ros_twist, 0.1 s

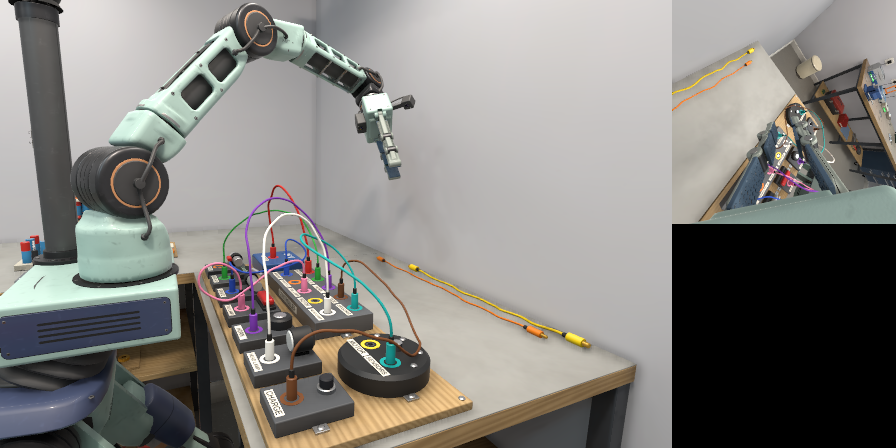R 538 37 289, -13 -72 -69, -36 -61 71, 26. Base. Camera 86 -691 309, 40 90 -17, 92 -40 1

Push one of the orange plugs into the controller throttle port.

twist: {linear: {x: 0.151, y: -0.207, z: -0.085}, angular: {x: -0.23, y: -1.01, z: -0.73}}
gripper: {position: 0.026}
cmd_vel: {linear: {x: 0.000, y: 0.000}, angular: {z: 0.00}}
